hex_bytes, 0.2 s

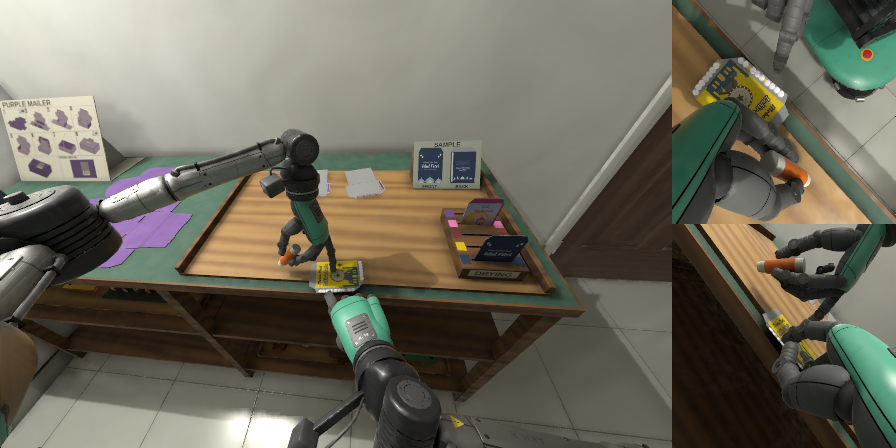R -9 435 203, -1 91 41, -35 -38 86, 0, tips 33 78 95, 29 110 121, 6 40 64, -10 37 59, -22 37 55. L -124 379 328, -63 77 -4, -74 -59 33, 12, tips 16 -32 124, 21 -59 127, 4 -58 126, -13 -141 102, -20 -37 55. Base. Head 18 29. Camera 1204, -5 67 74, 100 7 0

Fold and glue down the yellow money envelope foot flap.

801800807800800800FFF800800800800800800800800800800800800800800800800800800800800800FFF800800800800800800800800800800800800800800800800800800800800
